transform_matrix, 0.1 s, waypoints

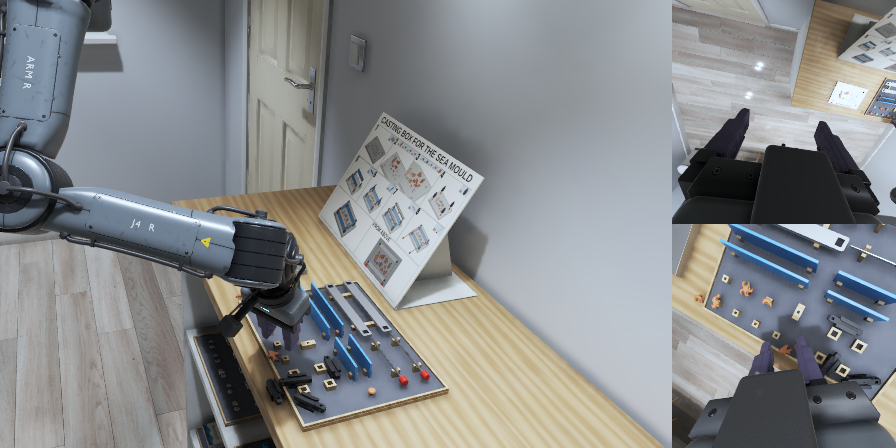R 284 -386 57, 23 32 -92, 61 -79 -13, 34. L 440 374 554, 0 0 -100, 0 -100 0, 94. Base. Camera -6 -1152 665, 39 81 -44, 91 -40 8
right matrix: 0.763 0.606 0.226 0.284 0.528 -0.785 0.324 -0.386 0.374 -0.129 -0.919 0.057; gripper: 0.034
left matrix: 1.000 0.000 0.000 0.440 0.000 -1.000 -0.001 0.374 0.000 0.001 -1.000 0.554; gripper: 0.094
base: 0.000 0.000 0.000

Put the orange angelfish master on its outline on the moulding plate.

right matrix: 0.471 0.881 0.044 0.282 0.795 -0.446 0.410 -0.387 0.381 -0.159 -0.911 0.058
left matrix: 1.000 0.000 0.000 0.440 0.000 -1.000 0.000 0.374 0.000 0.000 -1.000 0.554
